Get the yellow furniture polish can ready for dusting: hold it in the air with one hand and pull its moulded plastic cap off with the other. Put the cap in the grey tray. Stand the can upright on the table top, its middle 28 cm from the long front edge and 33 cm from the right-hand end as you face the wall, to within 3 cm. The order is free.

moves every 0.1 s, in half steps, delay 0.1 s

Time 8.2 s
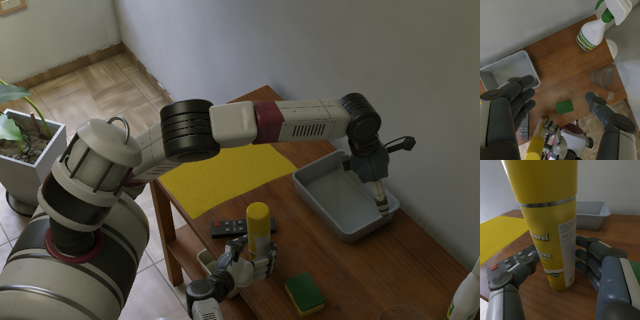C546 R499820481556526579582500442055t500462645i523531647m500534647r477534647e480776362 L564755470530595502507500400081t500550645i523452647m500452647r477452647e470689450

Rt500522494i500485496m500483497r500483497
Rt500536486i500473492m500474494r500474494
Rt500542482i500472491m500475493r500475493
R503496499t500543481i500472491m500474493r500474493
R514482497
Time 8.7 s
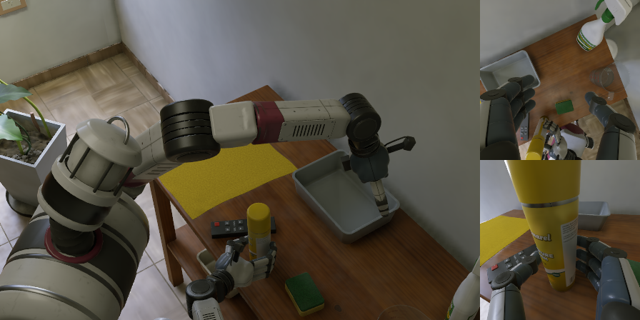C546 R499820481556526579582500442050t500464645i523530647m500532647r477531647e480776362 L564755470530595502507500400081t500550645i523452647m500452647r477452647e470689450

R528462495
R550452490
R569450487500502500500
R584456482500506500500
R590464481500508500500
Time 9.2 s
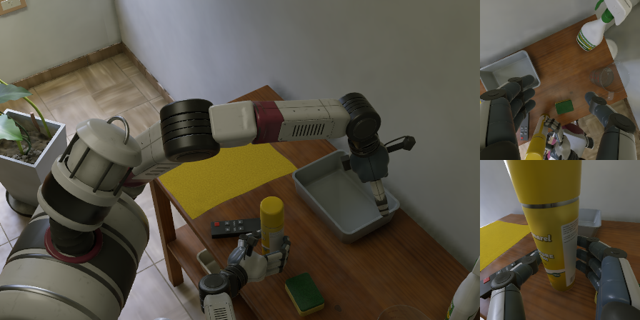C546 R512810479557526578581500441050t500464645i523530647m500532647r477531647e482765359 L564755470531595502507500400081t500550645i523452647m500452647r477452647e470689450

R593472481500508500500
R594478482500508500500
R596482480500510500500
R596484480500510500500
R594484482500510500500
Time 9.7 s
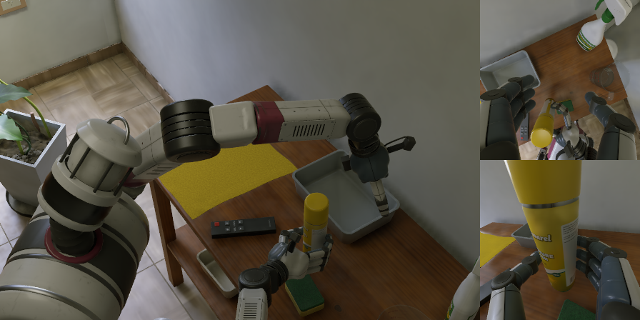C546 R537804474562526574576500435050t500464645i523530647m500532647r477531647e483760359 L564755470530595502507500400081t500550645i523452647m500452647r477452647e470689449

R592486482500510500500
R583486484500508500500
R573488485500506500500
R558490489501506498500
R544494491
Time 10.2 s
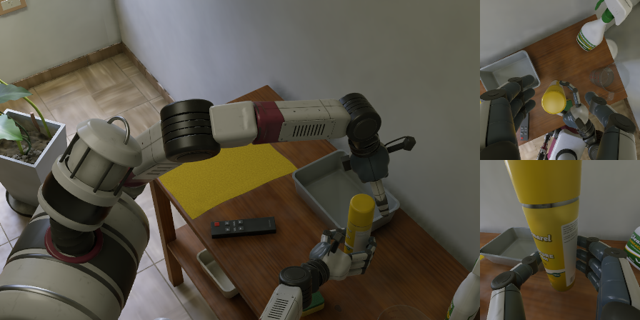C546 R560801470567526569572501430050t500464645i523530647m500532647r477531647e483760365 L564755470530595502507500400081t500550645i523452647m500452647r477452647e470689449

R523496494
R507498497
hold
hold
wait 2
L499524502e502500504
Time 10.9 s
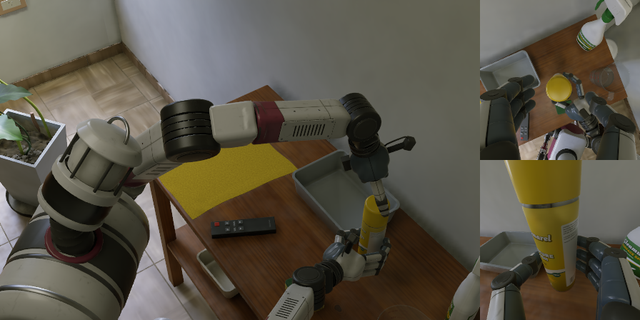C546 R565800469568526568571500429050t500464645i523530647m500532647r477531647e483760366 L564755470530595502507500400081t500550645i523452647m500452647r477452647e470689450

L499546502501500498500e505498511
L501556503
L502552501499500497500
L500544500
L500534500501500498500
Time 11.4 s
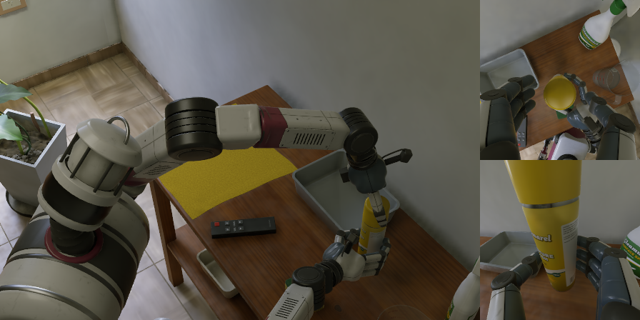C546 R565800469568526568571500429050t500464645i523530647m500532647r477531647e483760366 L564767470532595502507500400081t500550645i523452647m500452647r477452647e472689451

L500518500
L500506500
hold
hold
Lt500491500i500508500m500508500r500508500
Lt500488500i500512500m500512500r500512500
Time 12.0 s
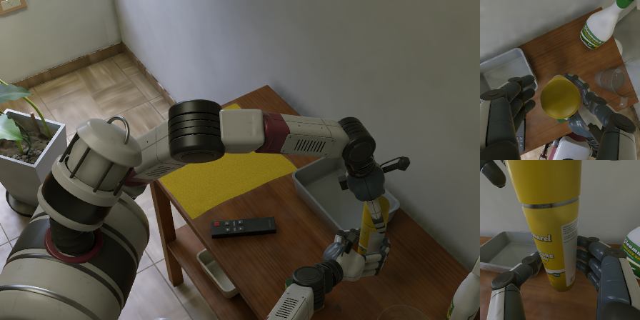C546 R565800469568526568571500429050t500464645i523530647m500532647r477531647e483760366 L564770470532595503507501400078t500549645i523453647m500453647r477453647e472690451

Lt500489500i500512500m500512500r500512500
Lt500492500i500512500m500512500r500512500
Lt500490500i500512500m500512500r500512500
Lt500489500i500512500m500512500r500512500
Lt500499500i500512500m500499500r500512500
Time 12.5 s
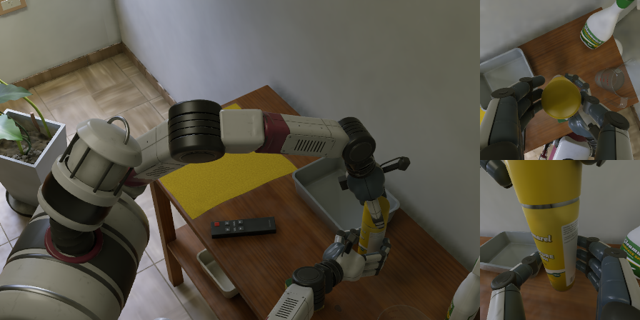C546 R565800469568526568571500429050t500464645i523530647m500532647r477532647e483760366 L564770470532595503507501400052t500536646i523472647m500467647r477472647e472690451

Lt500492498i500503499m500505498r500503499
Lt500475492i500508497m500515496r500509497
Lt500459483i500515494m500523494r500516494
R500500500 L500496500t500456480i500519493m500526493r500520493
R500502500 L500490500t500457480i500521493m500529492r500522493
R500506500 L500484500
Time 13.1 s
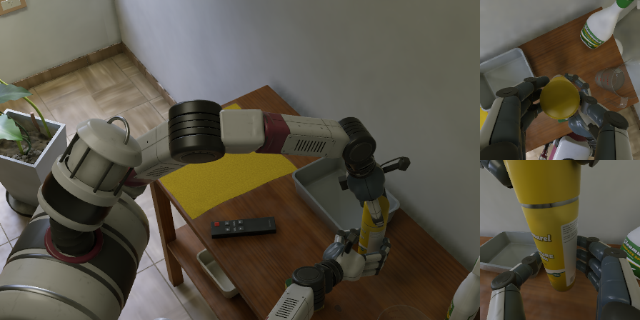C546 R565800469568525568571500429050t500464645i523530647m500532647r477532647e483760366 L564770470532595503507501400049t500534644i523475646m500467647r477474646e472690450

R500510500499500502500 L498478499
R498514499 L498470499r500522492
R500506500 L497470501
R501508498 L499468502
R500510500 L500466500
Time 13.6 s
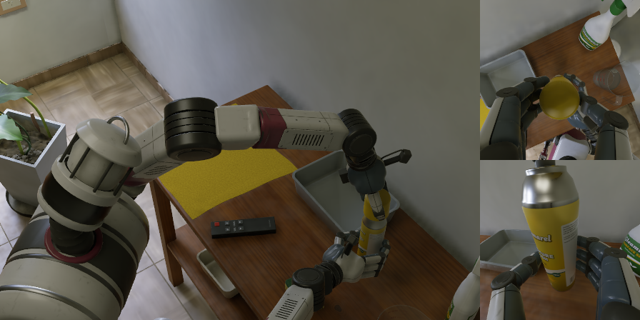C546 R565803469568526568571500429050t500464645i523530647m500532647r477531647e483762367 L564763470532595503507501400049t500533644i523475646m500467647r477474646e470688451

R500508500 L498472499
hold
hold
hold
L500500500
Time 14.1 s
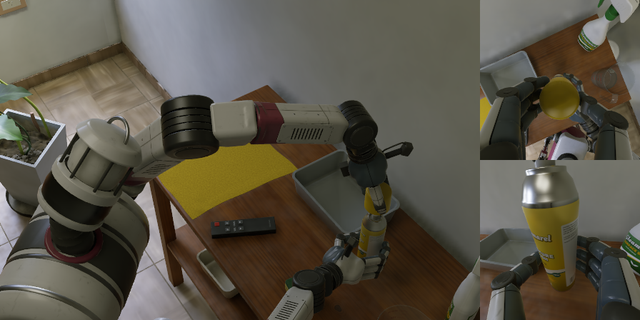C546 R565804469568526568571500429050t500464645i523530647m500532647r477531647e482763367 L564760470532595503507501400049t500533644i523475646m500467647r477474646e470688451

R499506497 L504502515
R499520497500498500500 L513506538
R501534498501496503500 L521512562500498500500
R503538499501494503500 L527518581500494500500
R501536498501496503500 L526524593500494500500
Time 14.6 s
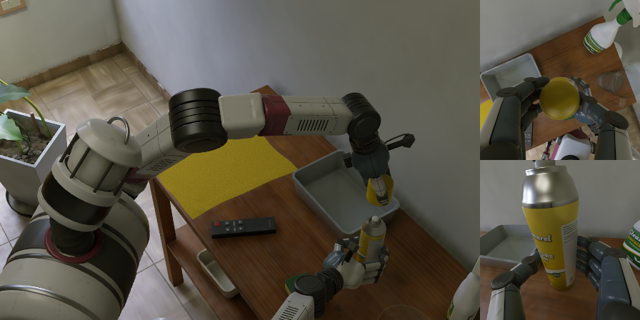C546 R565810469566527570573501431050t500464645i523530647m500532647r477531647e482769367 L568762482532595503509501400049t500533644i523475646m500467647r477474646e475689459

R501532498499498502500 L521530597500492500500
R500522500 L517538596500492500500
L511546590500492500500
L504554587499490502500
L497562583499490502500
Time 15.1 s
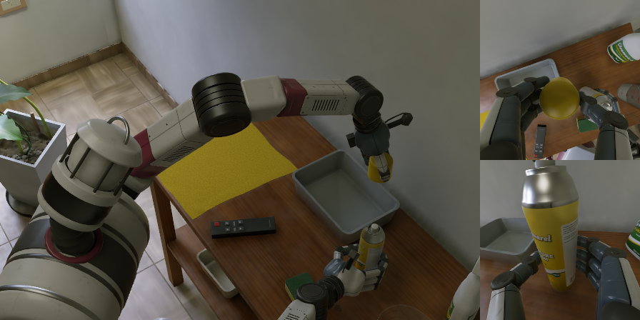C546 R565815468565528571573501432050t500464645i523530647m500532647r477531647e481773368 L572773507530595505516500401049t500533644i523475646m500467647r477474646e484694474

L490570575502490501500
L481576567502490501500
L472580559500490500500
L468582551500490500500
L466580542
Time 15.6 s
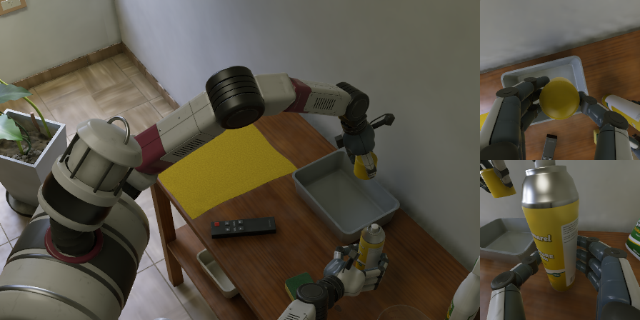C546 R565815469565528571573501432050t500464645i523530647m500532647r477531647e481773368 L566794525529595507525500403049t500533644i523475646m500467647r477474646e489700485

L467574531502496501500
L470562523500496500500
L473550518
L482532512
L492514504
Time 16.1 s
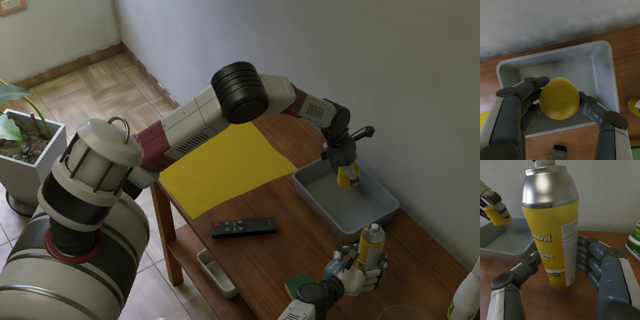C546 R565815469565528571573501432050t500464645i523530647m500532647r477531647e481773368 L559809531528596508527500404049t500533644i523475646m500467647r477474646e491703492

Lt500458482m500530491
hold
hold
R500504500 L498524499
R500510500 L498548496
R500514500 L498558496
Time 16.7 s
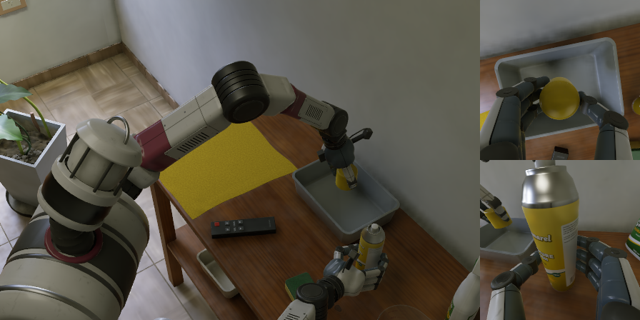C546 R565816468565528571573502432050t500464645i523530647m500532647r477531647e480774368 L559813531528596508527500404049t500533644i523475646m500467647r477474646e493706493

R500510500 L498554496
R497508501 L496546495
R497510501 L496542495
R500510500 L497538498
R500508500 L499532497
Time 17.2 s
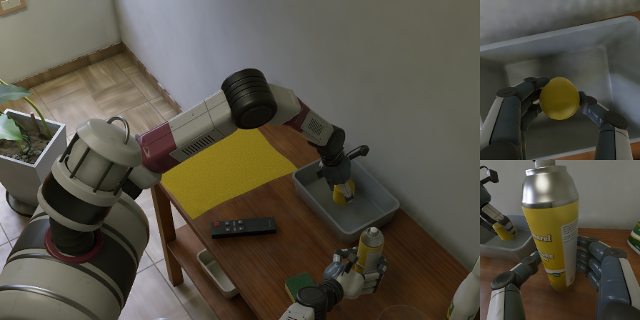C546 R565819468565528571573502432050t500464645i523530647m500532647r477531647e479778369 L558826530528596508528500404049t500533644i523475646m500467647r477474646e496712496

R500506500 L498524499
R500504500 L498520499
hold
hold
L500506500
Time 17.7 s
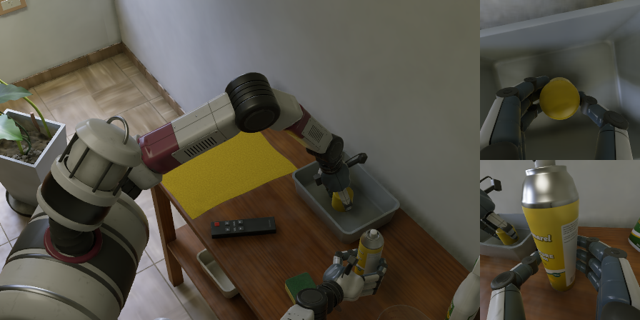C546 R565820468565528571573501432050t500464645i523530647m500532647r477531647e479779369 L558831529528596509527500404049t500533644i523475646m500467647r477474646e497715497

hold
R500502500t500534488i500478493m500481495r500480495 Lt500467488i500516495m500523494r500518494
Rt500512498i500492499m500493499r500493499 Lt500488498i500506499m500508499r500506499
Rt500499500i500501500m500501500r500501500 Lt500501500i500499500m500499500r500499500
Rt500498500i500502500m500502500r500502500 Lt500502500i500498500m500498500r500498500
Rt500498500i500503500m500503500r500503500 Lt500503500i500497500m500497500r500497500
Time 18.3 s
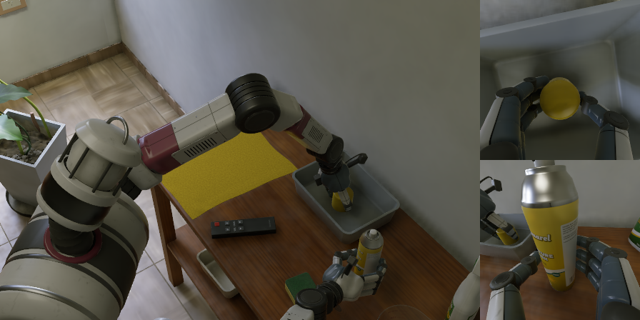C546 R565820468565528571573502432054t500462645i523532647m500533647r477533647e479779369 L558831529528595509527501404052t500535644i523474646m500465647r477473646e498715497

Rt500497500i500504500m500504500r500504500 Lt500503500i500496500m500496500r500496500
Rt500489500i500514500m500512500r500512500 Lt500512500i500482500m500489500r500482500
Ri500512500 Lt500512500
Rt500494500 Lt500508501m500494500r500488500
Rt500499500
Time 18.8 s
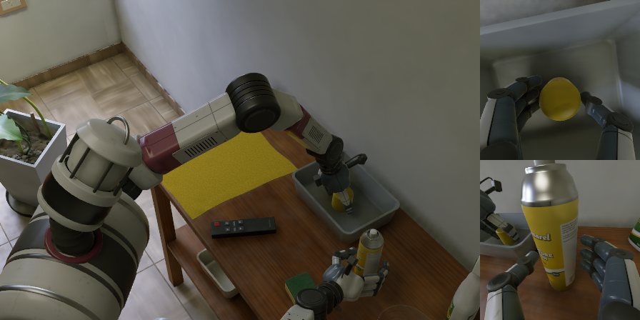C546 R565821468565528571573501432074t500453645i523544647m500544647r477544647e479779369 L558831529528596508527500404073t500546644i523458647m500455647r477457647e497715497

R498500499 L500496500
R486494485 L496476499
R473490469 L492452497
R459482453 L489430495
R449474446498498503500 L483418496
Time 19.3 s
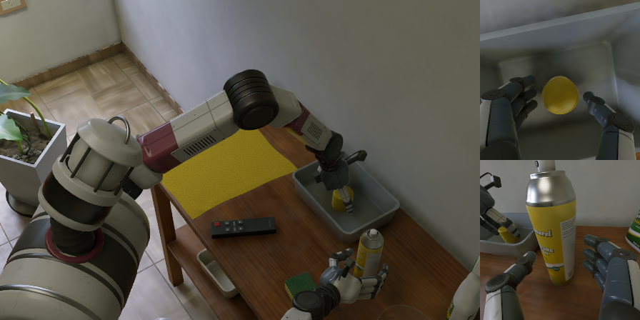C546 R561819464565528570573501432075t500452645i523545647m500546647r477545647e480775359 L557824529529595508527500404075t500547645i523455646m500455647r477455646e494708495

R446462444493498507500 L479412495501500503500
R448454445488498511500 L471410493
R453452451484500513500 L468418490
R460454459484500513500 L468428490498500503500
R471460468488500511500 L471442493
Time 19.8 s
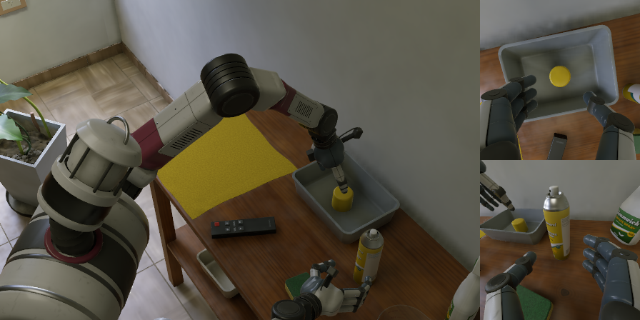C546 R548808450563539568573501432075t500452645i523545647m500546647r477545647e481748345 L550802527528596508527500404075t500547645i523455646m500455647r477455646e483693488

R478468475491498506500 L477454494
R488482485 L488476497
R496494495499500502500 L496492499
hold
hold
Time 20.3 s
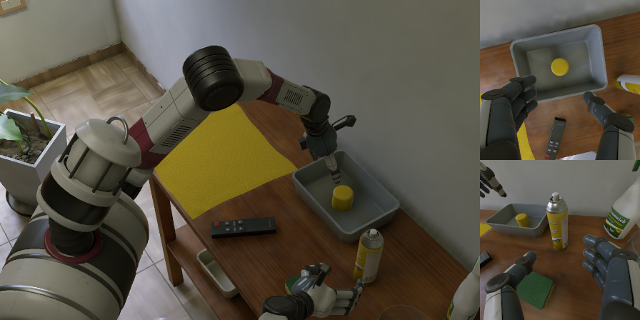C546 R544803445561545566573500432075t500452645i523545647m500546647r477545647e480739344 L546794526527596507527500404075t500547645i523455646m500455647r477455646e479689486

hold
hold
R502500501
hold
hold
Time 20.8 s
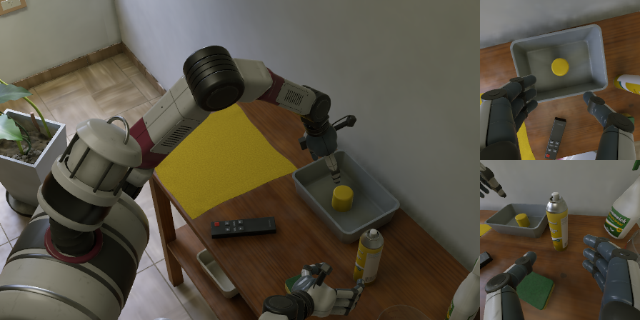C546 R544803445561545566573500432075t500452645i523545647m500546647r477545647e480738344 L546794526526596507527500404075t500547645i523455646m500455647r477455646e479689486

hold
hold
hold
hold
hold
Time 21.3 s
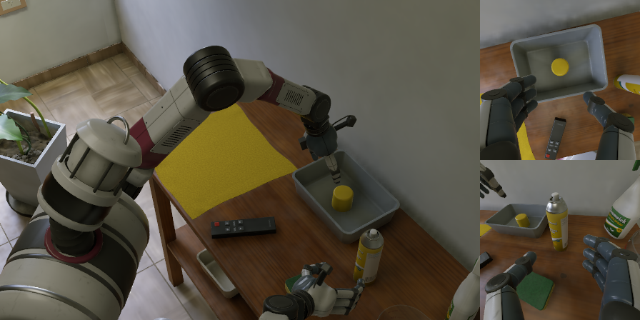C546 R544803445561545566573500432075t500452645i523545647m500546647r477545647e480738344 L546794526526596507527500404075t500547645i523455646m500455647r477455646e479689486

hold
hold
hold
hold
hold
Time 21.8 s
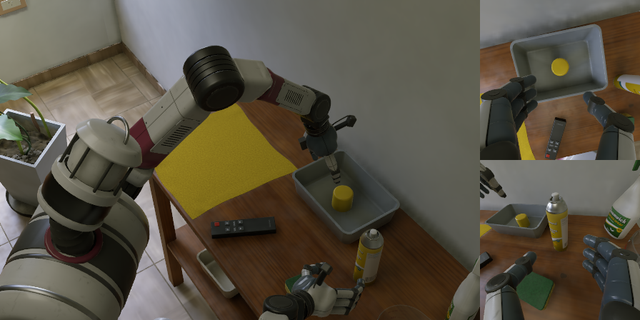C546 R544803445561545566573500432075t500452645i523545647m500546647r477545647e480738344 L546794526526596507527500404075t500547645i523455646m500455647r477455646e479689486

done
